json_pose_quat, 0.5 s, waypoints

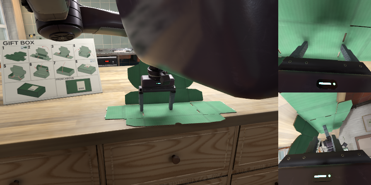R 418 -285 106, 18 81 -56, -95 28 11, 41. L 470 -71 16, 15 -4 -99, 23 97 0, 99. Base. Camera -106 181 268, 91 -29 -30, -31 -95 -2
{"right": {"position": [0.418, -0.285, 0.106], "rotation": [0.344, -0.506, 0.724, 0.319], "gripper": 0.041}, "left": {"position": [0.470, -0.071, 0.016], "rotation": [0.076, 0.116, 0.990, -0.009], "gripper": 0.099}, "base": [0.000, 0.000, 0.000]}

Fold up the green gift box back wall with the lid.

{"right": {"position": [0.372, -0.213, 0.074], "rotation": [0.194, -0.583, 0.778, 0.133], "gripper": 0.060}, "left": {"position": [0.469, -0.071, 0.000], "rotation": [0.053, 0.117, 0.992, -0.005]}}
